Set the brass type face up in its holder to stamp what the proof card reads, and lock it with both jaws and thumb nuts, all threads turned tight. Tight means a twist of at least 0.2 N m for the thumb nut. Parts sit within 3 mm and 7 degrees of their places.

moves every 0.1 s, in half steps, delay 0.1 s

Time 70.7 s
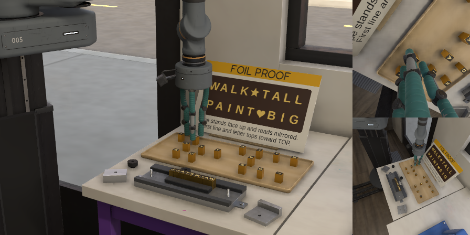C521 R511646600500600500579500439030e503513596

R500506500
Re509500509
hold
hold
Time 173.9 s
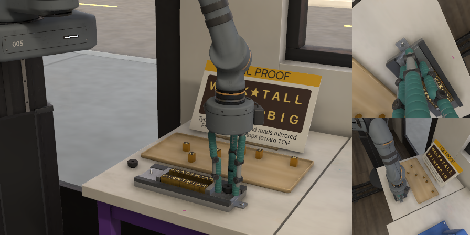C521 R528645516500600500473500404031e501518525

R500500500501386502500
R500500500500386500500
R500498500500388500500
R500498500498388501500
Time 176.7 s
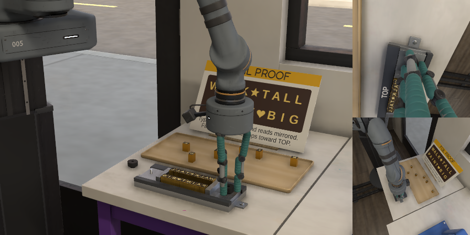C521 R528645516500600500541500409025e500519524

R503500501502568499500
R503500501502596499500
R502500499502610499500
R502500499501612497500
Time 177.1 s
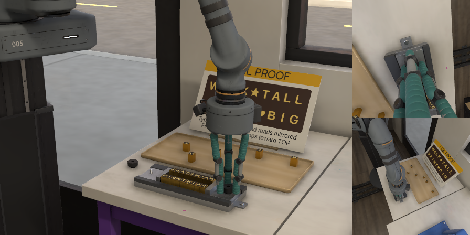C521 R528645516499600500484500401025e501518524

R502500499501612497500
R502500499501612497500
R502500499502612499500
R502500499500612500500
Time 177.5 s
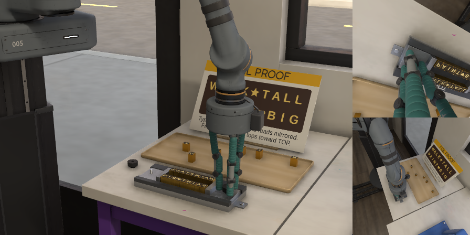C521 R528645517500600500415500448024e502518525

R502500499499612498500
R501500497499612498500
R501500497500612500500
R501500497500612500500
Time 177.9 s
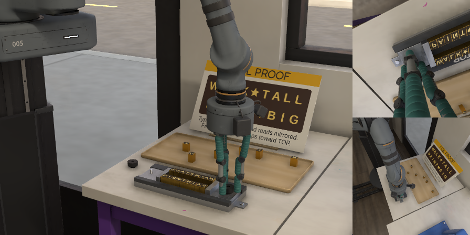C521 R528645517499600500405499530024e503518526

R501500497499612498500
R501500497499612498500
R499500498502614499500
R499500498502604499500
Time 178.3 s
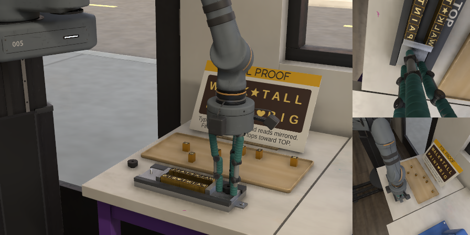C521 R528645517500600500461500592024e504517527

R499500498500564500500
R499500498500522500500
hold
hold
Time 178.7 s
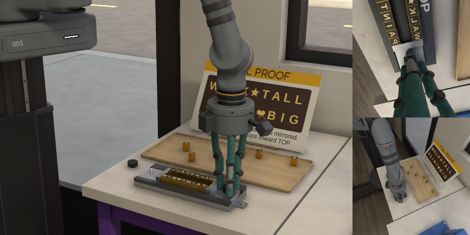C521 R528645517500600501500499600024e504518527

R499500498500500500510
R499500498500500500506
hold
hold
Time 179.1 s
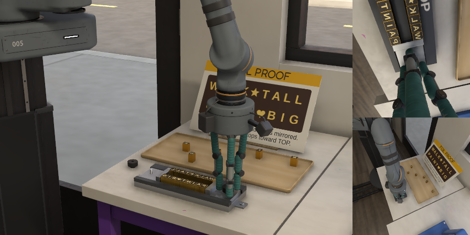C521 R528645516500600500501500600031e504518527

R499500503500482500500
R501500502498456501500
R500500500498428501500
R500500500500404500500
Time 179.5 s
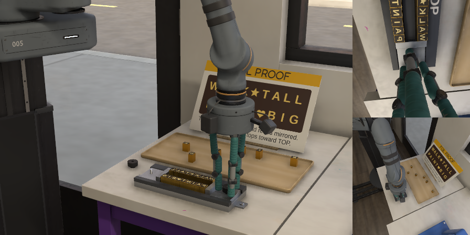C521 R528645516500600500477500597031e504517527

R500500500500392500500
R498500501500388500500
R498500501500388500500
R500500500500390500500
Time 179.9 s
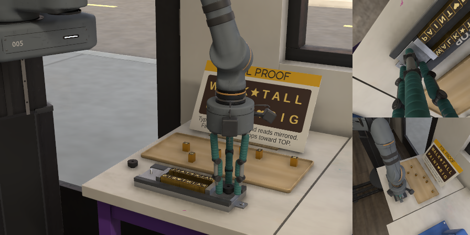C521 R528645516500600500413500550031e504517526

R500500500500388500500
R500500500500388500500
R500500500500388500500
R500500500501388502500
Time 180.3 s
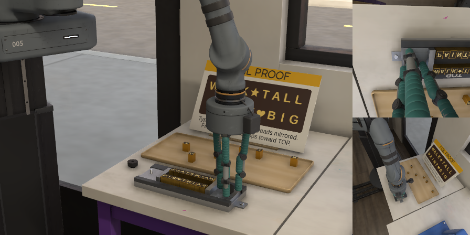C521 R528645516500600500406500467031e503517525

R500500500501388502500
R500500500500388500500
R500500500500390500500
R500500500500388500500
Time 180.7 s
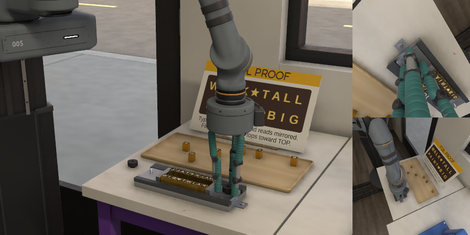C521 R528645516500600500464500407031e501518524

R500500500500388500500
R500500500500390500500
R500500500500388500500
R500500500500386500500
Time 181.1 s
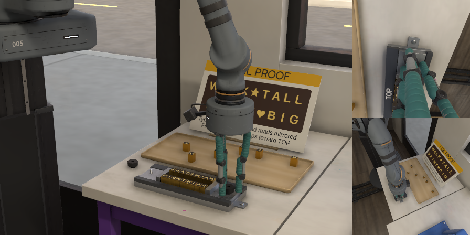C521 R528645516500600500546500411031e500519524

R500500500500388500500
R500500500498388501500
R500500500498388501500
R500500500500390500500
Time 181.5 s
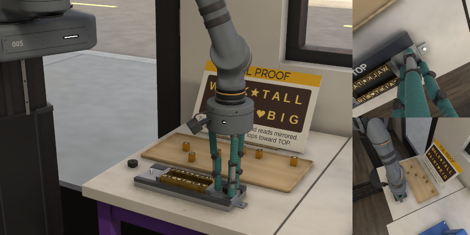C521 R528645516500600500598500478031e499519523

R500500500500390500500
R500500500500388500500
R500498500500414500500
R500500500500458500500
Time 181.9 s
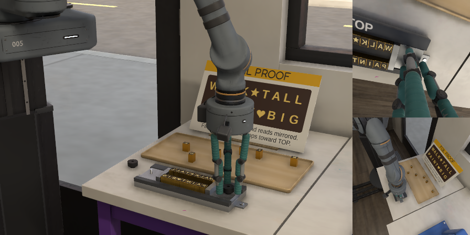C521 R528645516500600500582500557031e498520523

R500500500
hold
hold
R500500500500530500489
R500500500500562500500
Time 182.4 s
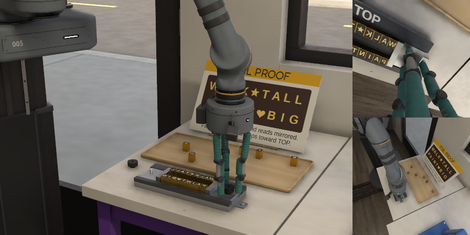C521 R528644516500600500576500565031e497520523

R500500500500586500500
R501500502500604500500
R503500501502612499500
R502500499502612499493
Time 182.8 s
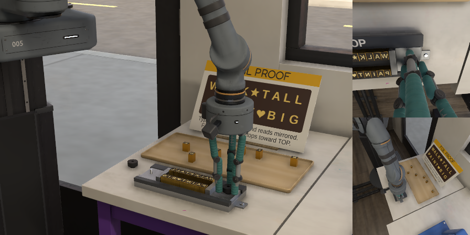C521 R528644516500600500600500509025e498519523

R502500499500612500504
R502500499500612500500
R502500499502612499500
R502500499502614499500
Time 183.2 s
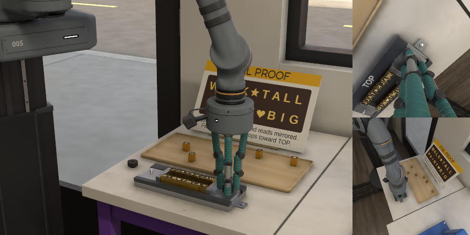C521 R528644517500600500572500431025e499519524

R502500499502612499500
R502500499501612497500
R501500497499614498500
R501500497502612499500
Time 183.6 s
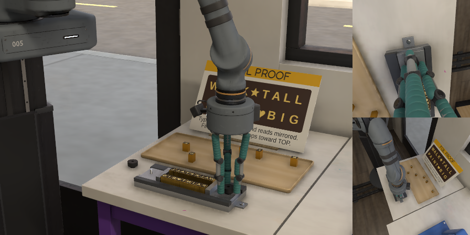C521 R528645517500600500494500400025e501518524

R499500498502612499500
R499500498500614500500
R499500498500614500500
R499500498500612500500
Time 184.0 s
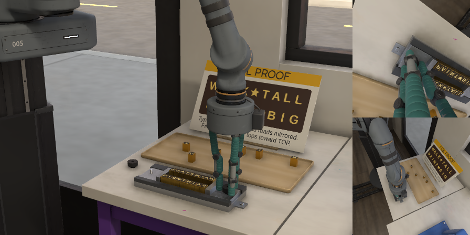C521 R528645517500600500420500440025e502518525

R499500498500612500500
R499500498500612500500
R499500498500612500500
R500500500499612498500
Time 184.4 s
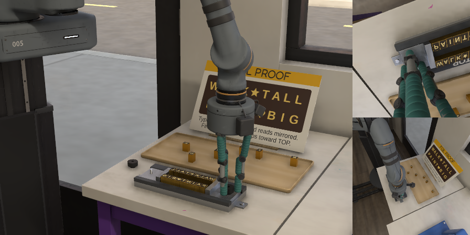C521 R528645516499600500402499522025e503518525

R500500500501612497500
R500500500502612499500
R500500500500612500500
R500500500500604500500
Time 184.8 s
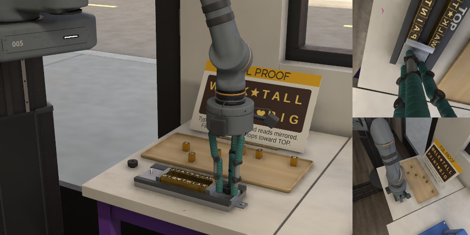C521 R528645516500600500453500588025e504517526

R500500500500564500500
R500500500500522500500
hold
hold
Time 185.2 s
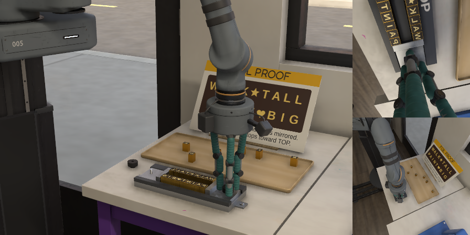C521 R528645516500600500501500600025e504517527

R500500500500500500510
R500500500500500500506
hold
hold
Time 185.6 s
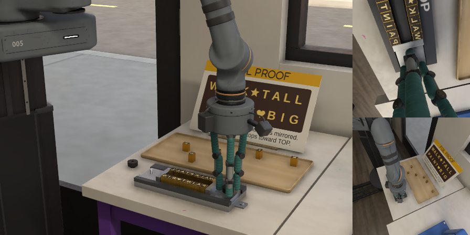C521 R528645516500600500501500600031e504517527

R500500500500494500500
R500500500500470500500
R500500500500442500500
R500500500500416500500
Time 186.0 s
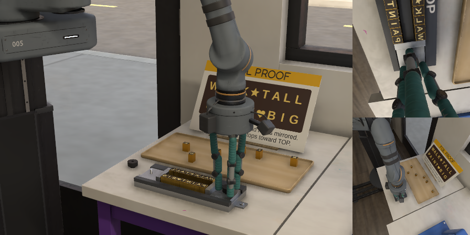C521 R528645516500600500485500599031e504517527

R500500500500396500500
R500500500500390500500
R500500500500388500500
R500500500500388500500
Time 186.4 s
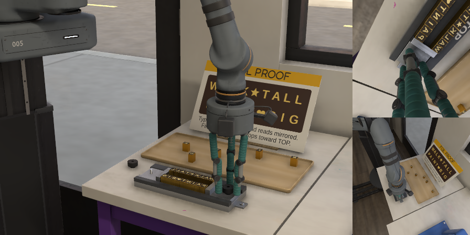C521 R528645516500600500420500560031e503517526

R500500500500388500500
R500500500500386500500
R500500500500386500500
R500500500500388500500
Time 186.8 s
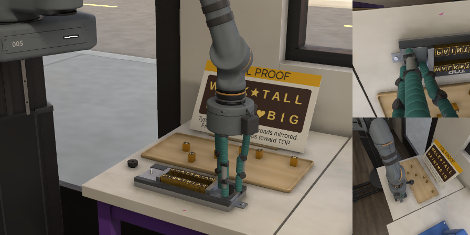C521 R528645516500600500403500477031e503518525

R500500500500388500500
R500500500500388500500
R500500500500388500500
R500500500500388500500
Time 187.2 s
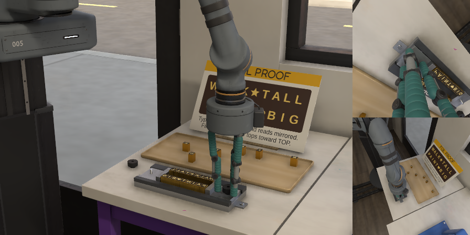C521 R528645516500600500454500411031e501518524

R500500500500388500500
R501500502500386500500
R500498500498388501500
R500498500498388501500
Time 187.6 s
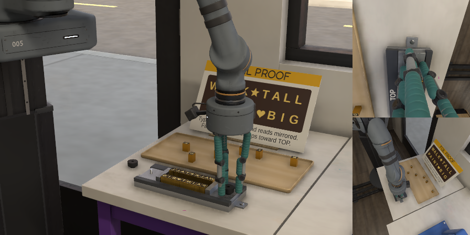C521 R528645516500600500538500407031e500519524

R500500500500388500500
R500502500500388500500
R500500500500388500500
R500500500500388500500
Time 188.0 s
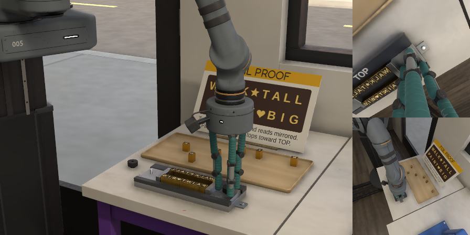C521 R528645516500600500595500468031e499519523

R500500500498386501500
R500500500498388501500
R501500502500396500500
R500500500500434500500
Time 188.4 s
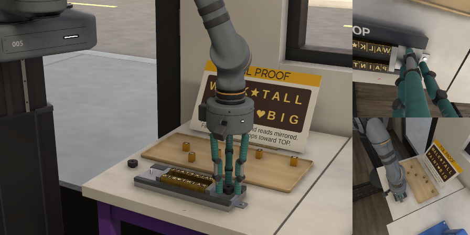C521 R528644516500600500586500551031e498520523

hold
R500500500500498500500
hold
R500500500500506500489
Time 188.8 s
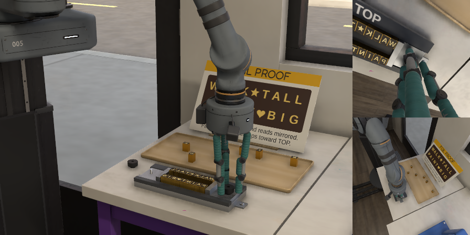C521 R528644516500600500575500566031e497520523

R500500500500530500500
R500500500500558500500
R502500499500584500500
R502500499500604500500
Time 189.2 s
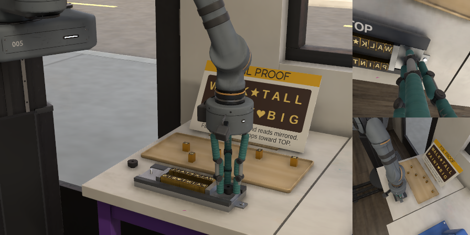C521 R528645516500600500592500540025e498520523

R502500499502612499493
R502500499502612499500
R500500500502612499500
R500500500502614499500
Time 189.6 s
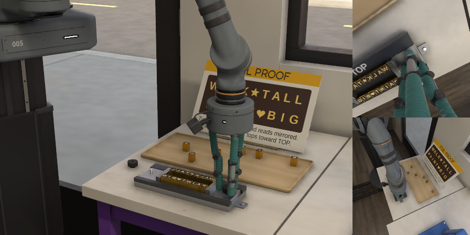C521 R528645517500600500591500458024e499519524

R500500500502614499500
R500500500502612499500
R500500500501612497500
R500500500501614497500
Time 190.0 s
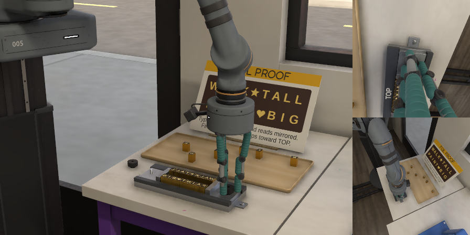C521 R528645516500600500528500404024e500519524

R500500500502614499500
R500500500502612499500
R500500500502612499500
R500500500502612499500
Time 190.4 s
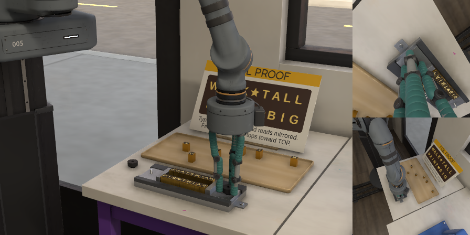C521 R528645516500600500445500417024e501518524

R500500500502612499500
R500500500501612497500
R500500500501614497500
R500500500500612500500
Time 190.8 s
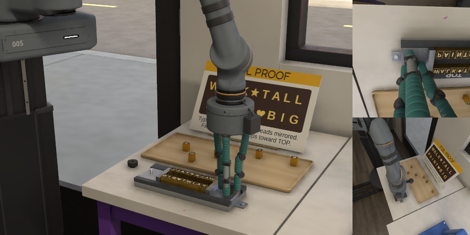C521 R528645516500600500401500488024e502518525

R500500500500612500500
R500500500502612499500
R500500500502612499500
R500500500500608500500
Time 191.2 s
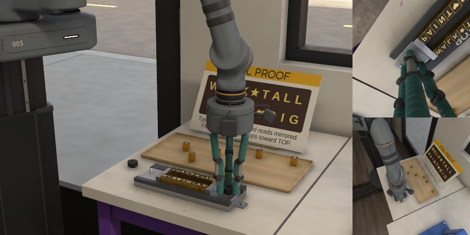C521 R528645516500600500426500567024e503517526

R502500499500580500500
R500500500500464500500
hold
hold
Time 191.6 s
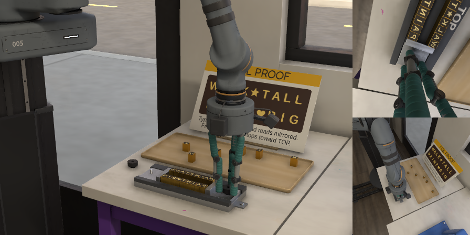C521 R528645516500600500438500578024e504517526

R500500500500500500500
hold
R500500500500502500490
R500500500500506500500
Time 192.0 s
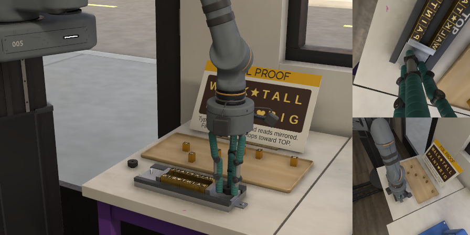C521 R528645516500600500437500578024e503517526

R500500500499512498500
R500500500499520498500
R500500500500528500500
R500500500500530500500
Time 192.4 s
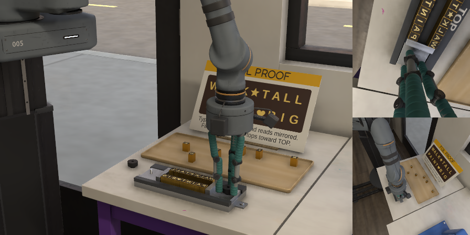C521 R528645516500600500446500584024e504517526

R500500500500526500500
R500500500500520500500
R500500500500514500500
R500500500500512500500
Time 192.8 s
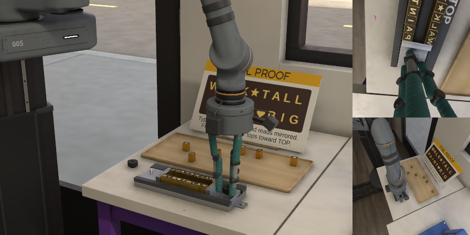C521 R528645516500600500460500592024e504517526

R500500500500512500500
R500500500500512500500
R500500500500510500500
hold
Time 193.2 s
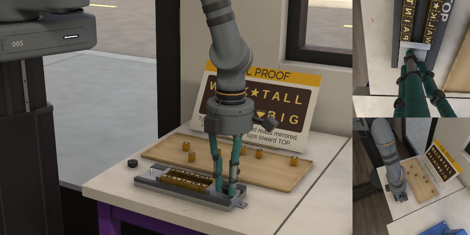C521 R528645517500600500467500594024e504517527

hold
hold
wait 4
R500500500500504500500
R500500500500510500500
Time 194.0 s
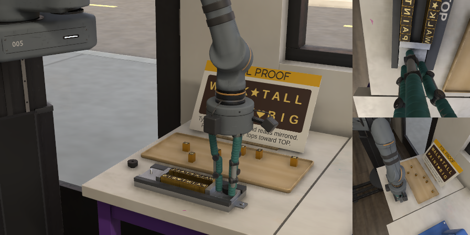C521 R528645517500600500468500595024e504517527

R500500500500520500500
R500500500500496500500
hold
hold
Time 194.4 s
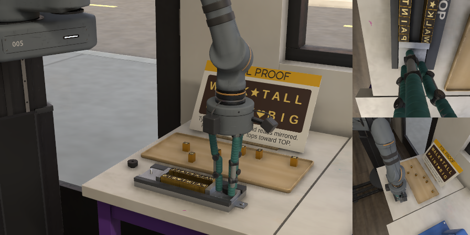C521 R528645516500600500470500595024e504517527

hold
hold
R500500500500498500510
R500500500500498500506
hold
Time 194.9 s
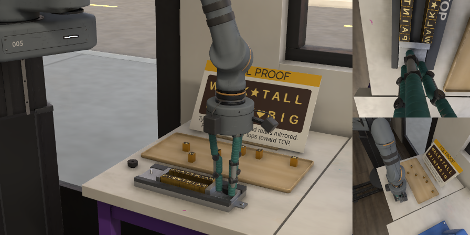C521 R528645516500600500469500595026e504517527

hold
hold
hold
R500486500
R500476500500500500505
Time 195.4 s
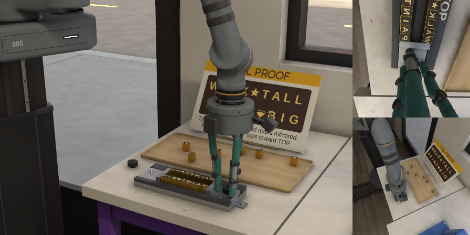C521 R528645517500600500468500595030e504517527

R498478501500498500500
R494488505500490500500
R486494512500472500500
R475498521500450500500
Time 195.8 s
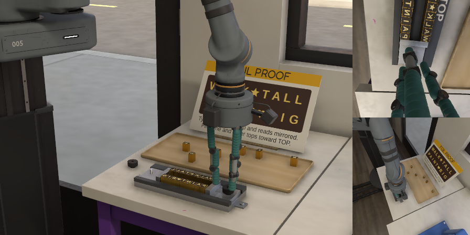C521 R527640517500600500465500594035e503513527

R462500532500426500500
R453500541500410500500
R450502543500402500500
R450502543500400500500
